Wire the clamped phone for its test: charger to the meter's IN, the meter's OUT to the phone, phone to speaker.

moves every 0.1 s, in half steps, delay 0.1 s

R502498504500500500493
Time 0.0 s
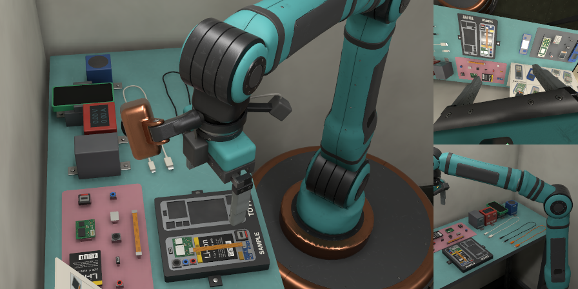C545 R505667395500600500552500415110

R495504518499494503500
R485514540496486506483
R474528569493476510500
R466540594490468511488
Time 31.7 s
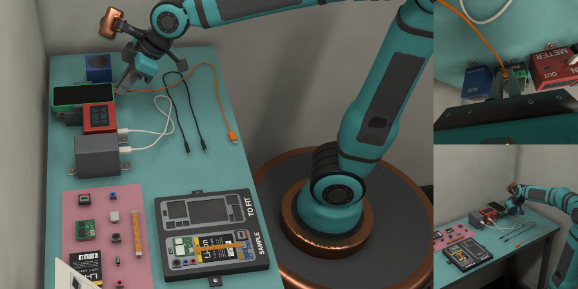C545 R451733527446584490517500402011

R500498500500498500509
hold
R503494501
R513478499500498500500
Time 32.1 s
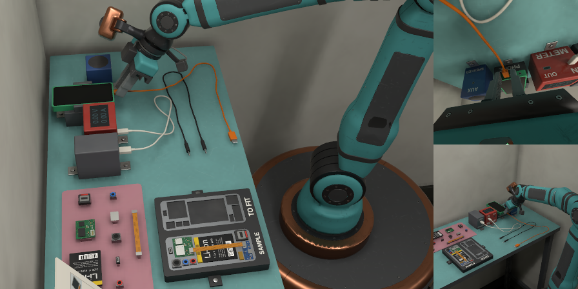C545 R451733527446584490518500402020

R523460498500492500500
R539452493501480502500
R550456489500466500503
R560468482500456500500
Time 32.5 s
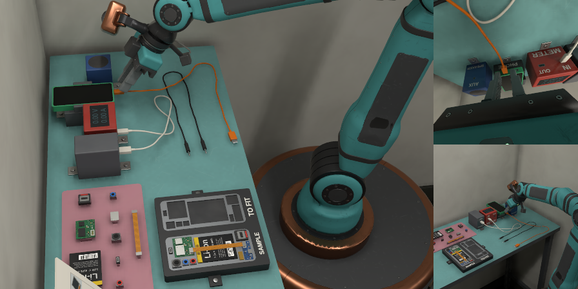C545 R455727527447584486525500403020

R563478480500454500500
R567486478500454500500
R569490478500454500500
R569494478499452498500
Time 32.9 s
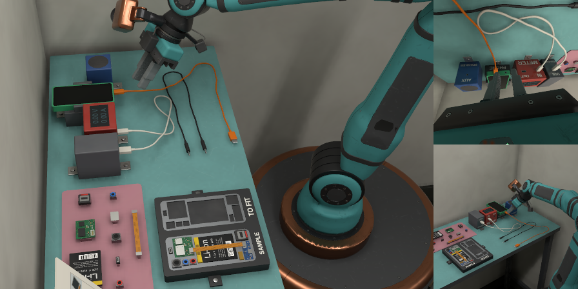C545 R466724523453584473551500414023

R569496478499452498503
R569498478499454498500
R571498477500454500500
R572500479500454500500
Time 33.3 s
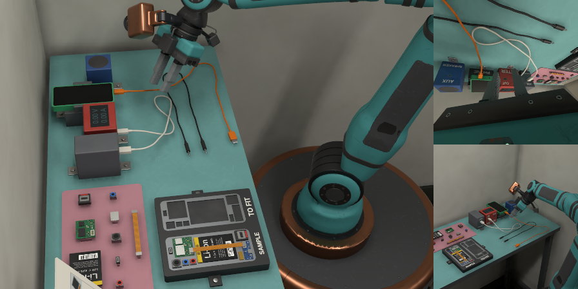C545 R478723519463584461573500432026

R570502479500454500500
R570502479499454498500
R570504479499454498500
R572506479499452498500
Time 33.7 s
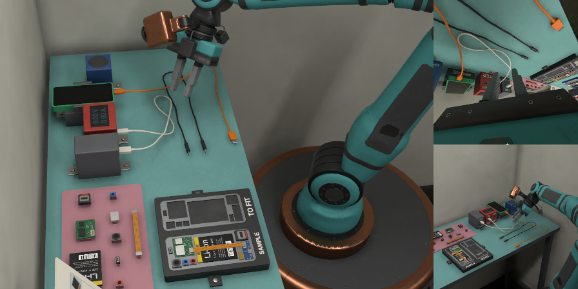C545 R490724515475584452589501454026

R572508479499452498500
R572508479499454498500
R571510481500454500500
R569514482500454500500
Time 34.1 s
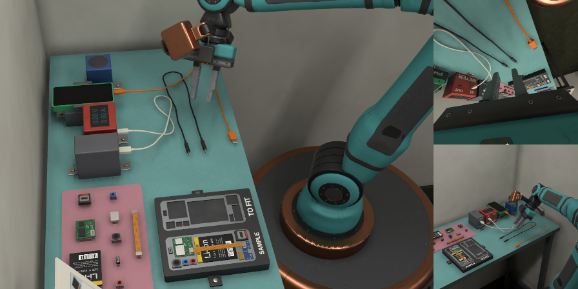C545 R502726511490584447598500481026

R567520483500454500500
R562526481501454497500
R554532482501456497500
R538534487501462497500
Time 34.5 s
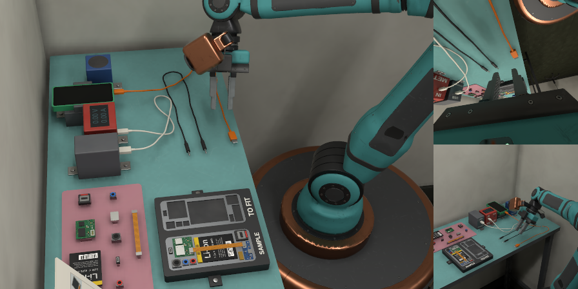C545 R514729508505584446600501509026

R525530491499472498500
R512522497500482500500
R505514498
R502508499500496500500
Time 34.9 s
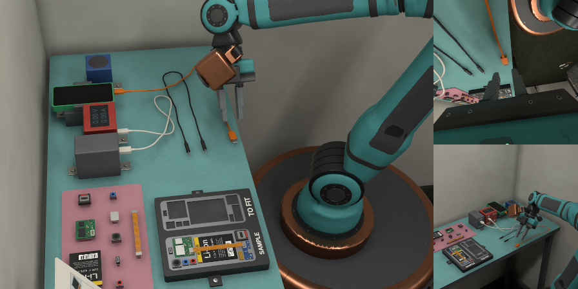C545 R518735506514584448597500526026

hold
hold
hold
R503498501
